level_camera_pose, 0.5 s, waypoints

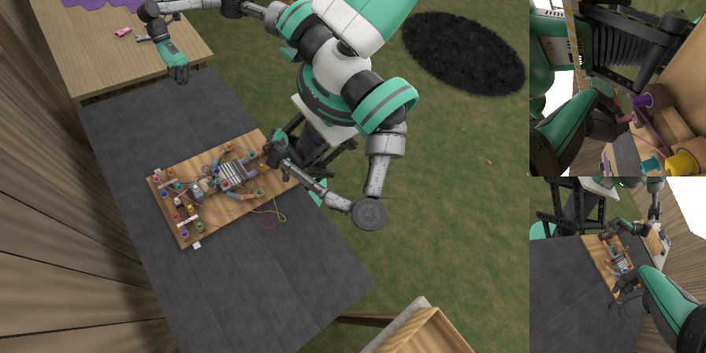R -233 704 749, -11 98 -17, 83 0 -56, 11, tips 22 31 124, 21 63 126, 5 50 120, -9 33 67, -20 34 60. L 121 859 611, -45 71 54, -76 0 -65, 1, tips 23 -35 124, 21 -59 126, 5 -44 116, -9 -33 67, -20 -34 60. Base. Camera 928, 11 88 46, 99 -12 0
R442676437489598483583500444011t500500500i500500500m500500500r500500500l500500500 L530715403455571554424500435001t500500500i500500500m500500500r500500500l500500500 B500500500

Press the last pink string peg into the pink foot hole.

Rl501500500 L530715403455571554424500435000t501492498i500508497r500500501l501500500
